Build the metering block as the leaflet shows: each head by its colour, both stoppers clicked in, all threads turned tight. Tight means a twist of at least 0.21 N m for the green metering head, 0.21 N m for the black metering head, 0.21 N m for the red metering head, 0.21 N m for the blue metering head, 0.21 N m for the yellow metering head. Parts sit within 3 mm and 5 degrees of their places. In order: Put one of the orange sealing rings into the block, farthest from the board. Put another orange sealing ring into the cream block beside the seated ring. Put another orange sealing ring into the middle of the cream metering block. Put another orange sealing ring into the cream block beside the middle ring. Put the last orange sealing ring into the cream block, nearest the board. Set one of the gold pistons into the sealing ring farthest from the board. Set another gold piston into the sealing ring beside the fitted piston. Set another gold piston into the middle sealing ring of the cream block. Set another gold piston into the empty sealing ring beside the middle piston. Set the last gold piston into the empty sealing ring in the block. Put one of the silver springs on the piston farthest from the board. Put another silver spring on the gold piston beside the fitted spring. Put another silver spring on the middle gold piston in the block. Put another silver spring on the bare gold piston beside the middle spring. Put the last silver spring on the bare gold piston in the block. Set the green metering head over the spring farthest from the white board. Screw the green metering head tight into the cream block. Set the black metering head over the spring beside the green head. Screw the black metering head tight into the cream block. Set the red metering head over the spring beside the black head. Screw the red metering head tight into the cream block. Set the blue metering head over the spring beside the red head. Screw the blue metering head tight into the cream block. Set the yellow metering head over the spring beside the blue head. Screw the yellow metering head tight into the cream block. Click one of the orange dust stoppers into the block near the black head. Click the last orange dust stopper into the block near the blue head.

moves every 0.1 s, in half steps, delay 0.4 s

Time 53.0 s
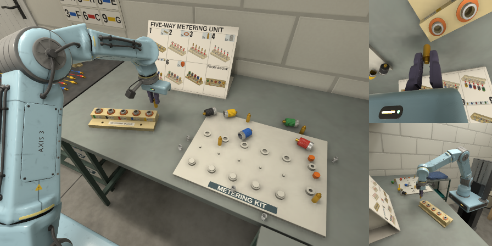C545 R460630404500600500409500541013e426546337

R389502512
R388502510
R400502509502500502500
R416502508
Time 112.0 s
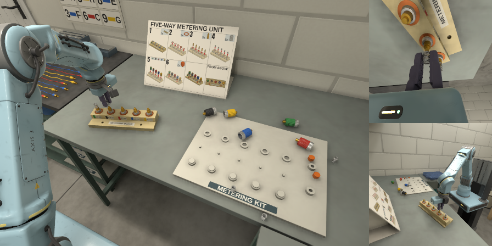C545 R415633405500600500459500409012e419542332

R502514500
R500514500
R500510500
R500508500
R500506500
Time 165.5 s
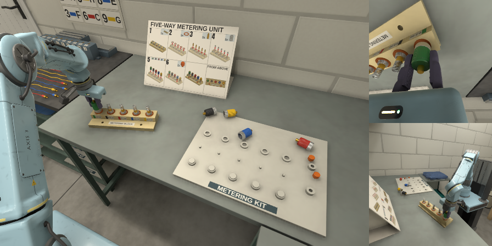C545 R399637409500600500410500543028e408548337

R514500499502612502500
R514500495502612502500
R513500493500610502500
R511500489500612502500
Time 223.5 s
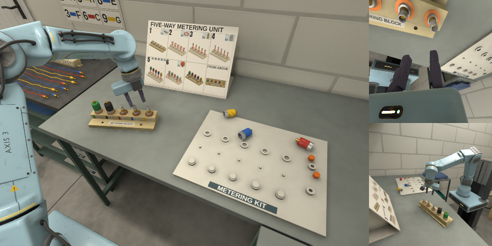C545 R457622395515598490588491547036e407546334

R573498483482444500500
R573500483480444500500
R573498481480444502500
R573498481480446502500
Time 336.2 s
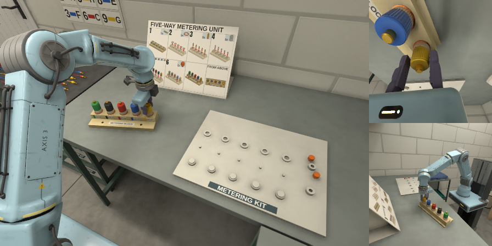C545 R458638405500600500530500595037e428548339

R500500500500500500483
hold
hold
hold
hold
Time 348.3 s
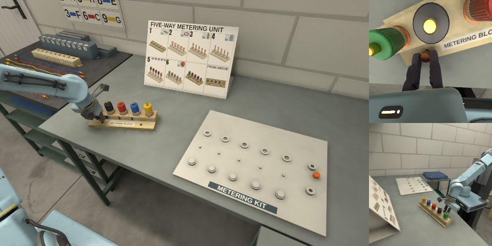C545 R410644396508595530597500475016e380546321

R500510500
R500510500
R500510500
R500510500
R500508500
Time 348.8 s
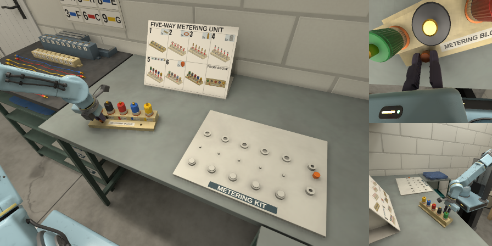C545 R410645397508595529597500475016e380546322

R500506500
hold
R500502500
hold
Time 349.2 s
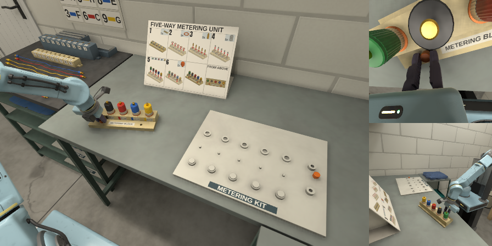C545 R410647396508595529597500475016e380547323

hold
R500508500
R500516500
R500520500
R500524500
R500526500
R500526500
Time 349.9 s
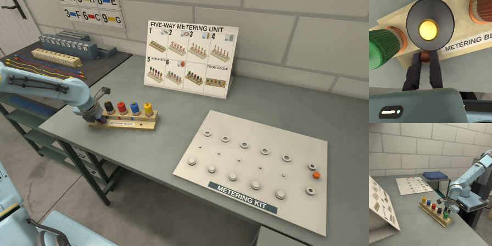C545 R410647397508595529597500475016e381547323

hold
R500524500
R500516500
R500508500
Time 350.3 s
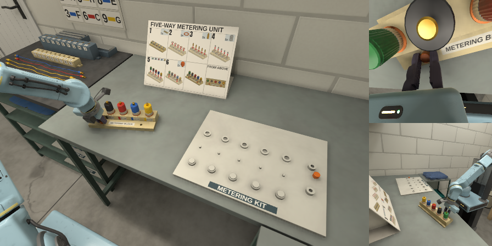C545 R410648397507595530597500475016e381547324

R500502500
R500498500
hold
hold
hold
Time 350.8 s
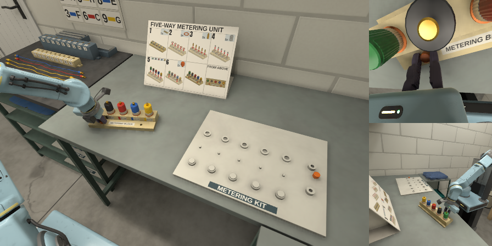C545 R410648397507595529597500475016e381547324

R500496500
hold
hold
R500496500500500500510
R500496500500500500508
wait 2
R500500500
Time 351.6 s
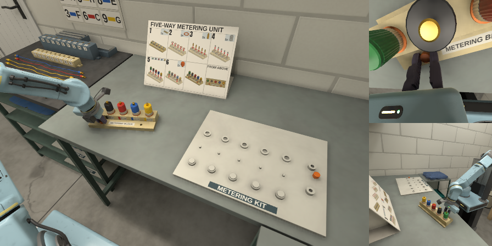C545 R410648397508595529597500475016e380548324

R502496500
R504484500
R506470497
R525466490
R554472479498500500500
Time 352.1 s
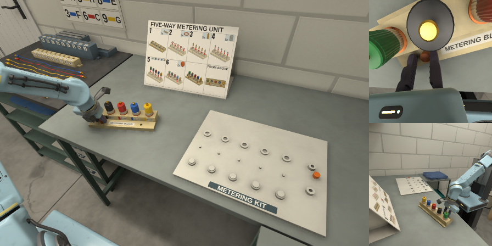C545 R410647397508595529597500475024e380547323

R583482468
R601490461498500502500
R608494456
R610496456498500500500
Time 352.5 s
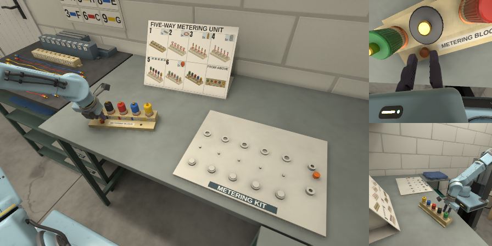C545 R413642396508595529597500475024e382544321

R612498456
R613500458496500500500
R613498458
R613498458498500500500
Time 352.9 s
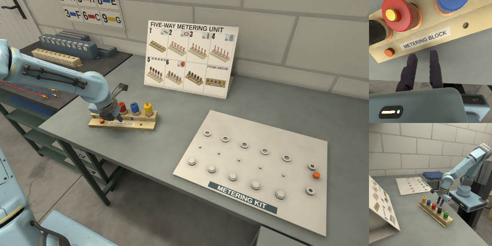C545 R434639388507596528597501475024e397537320

R612498456498500500500
R613500458498500500500
R611500458498500500500
R611500458496500500500
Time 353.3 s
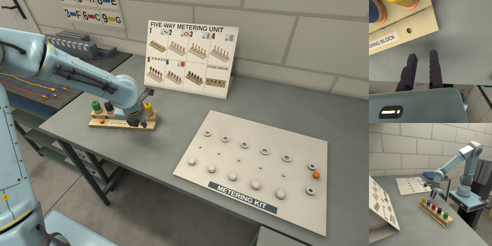C545 R459638379506596526597500475024e413534322

R614500456
R614500456
R613500458498500500500
R613500458
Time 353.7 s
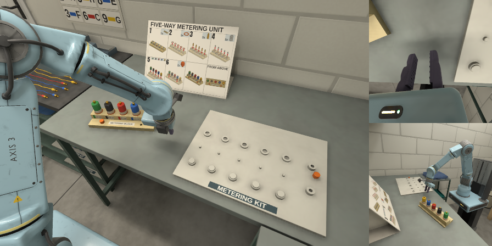C545 R483638369506597525597501476024e429534323

R613500458498502498500
R612500456496502498500
R612502456496500500500
R613502458
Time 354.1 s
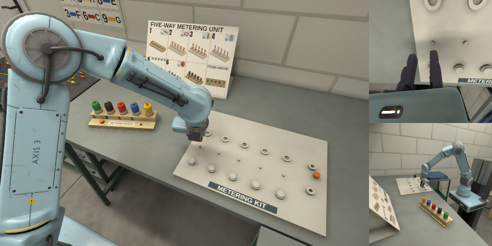C545 R509638360505597523597501476024e446538324

R614500456498500500500
R613500458
R613500458
R612502456498500498500
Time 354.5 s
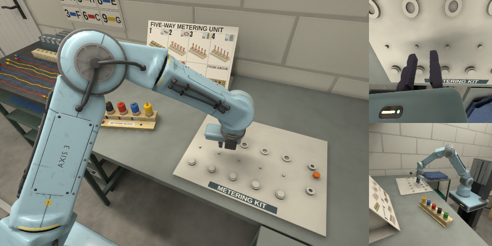C545 R534639351505598520597500475024e463545325

R611502458
R609502460498500500500
R599502463498500500500
R583502468
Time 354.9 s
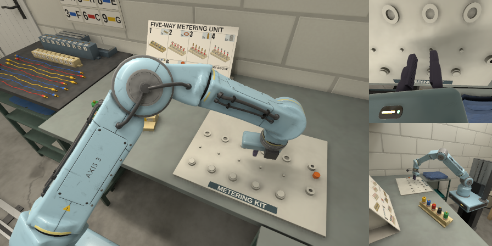C545 R559639341504598520597500475024e482556321

R570502474498500498500
R555508481
R537512491
R518510496
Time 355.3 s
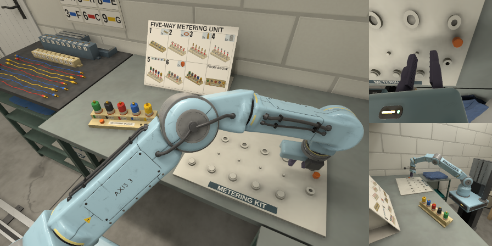C545 R582639333504598518597501475024e501572313

R506506499
R500502502
hold
hold
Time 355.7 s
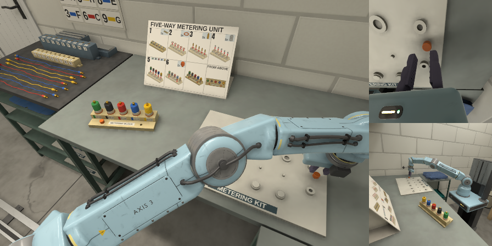C545 R595641328504599516597500475024e512586305

hold
R498510504500500502500
R499520506
R500524504500500502500
R500522504
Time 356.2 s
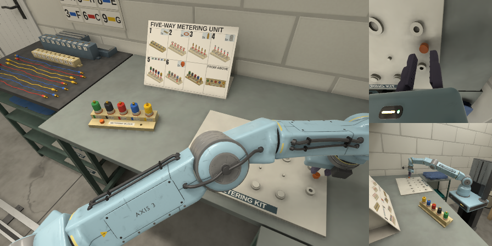C545 R595642328504598517597500475024e513587305

R500516504
R498510504
hold
hold
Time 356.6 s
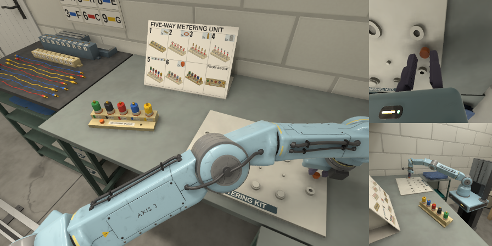C545 R595646329503599517597501475024e513589305

hold
R500500500500500500485
hold
hold
hold
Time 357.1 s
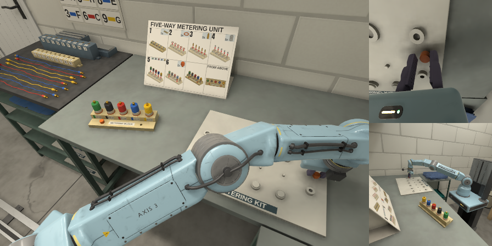C545 R595648330503599517597501476024e513590305

hold
hold
R498490500
R496474500
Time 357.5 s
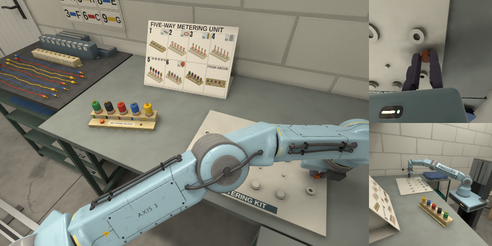C545 R595648330503599517597501476016e513590305

R481470508500498500500
R458480520500496500500
R434488530500496500500
R417494536500494500500
R405496541500494498500
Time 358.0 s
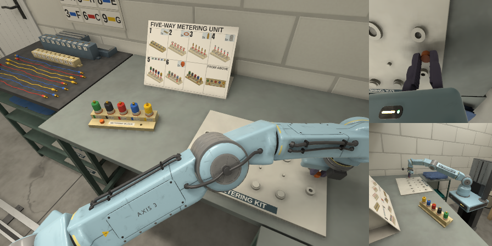C545 R594645330503599517597501475016e513588305

R398496545498494500500
R396498546498494500500
R396500546500492500500
R396498546500492502500
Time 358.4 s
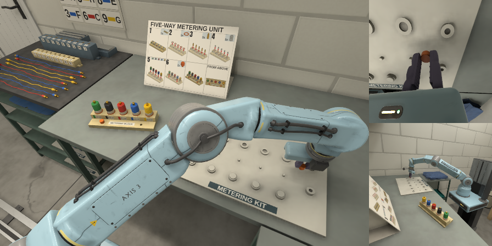C545 R581642336503598517598501479016e501573314

R396498546498492502500
R396500548500494502500
R396500546500494500500
R396500546500492500500
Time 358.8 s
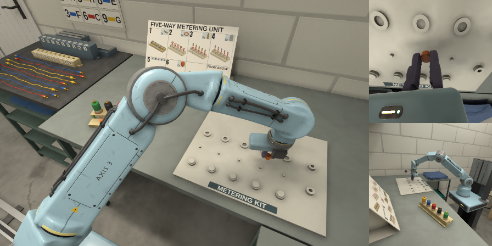C545 R559641345504598517599499484016e483558323

R398500547500492502500
R398500545500494502500
R398500547500494500500
R398498547500492500500
